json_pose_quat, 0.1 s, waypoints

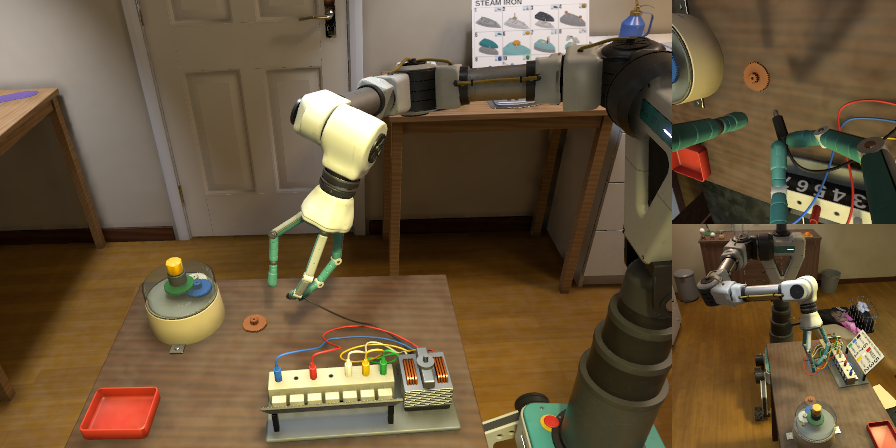R 634 76 105, 36 15 -92, -85 45 -26, 28, tips 0 -47 199, 7 5 197, -4 -4 194. Camera 506 773 719, 6 -83 -56, -100 -5 -4
{"arm": {"position": [0.634, 0.076, 0.105], "rotation": [0.199, -0.524, 0.828, -0.034], "gripper": 0.028, "thumb": [0.000, -0.047, 0.199], "index": [0.007, 0.005, 0.197], "middle": [-0.004, -0.004, 0.194]}}

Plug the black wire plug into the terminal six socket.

{"arm": {"position": [0.633, 0.100, 0.120], "rotation": [0.150, -0.419, 0.892, 0.077], "gripper": 0.025, "thumb": [0.000, -0.046, 0.200], "index": [-0.004, -0.002, 0.192], "middle": [0.005, 0.001, 0.191]}}
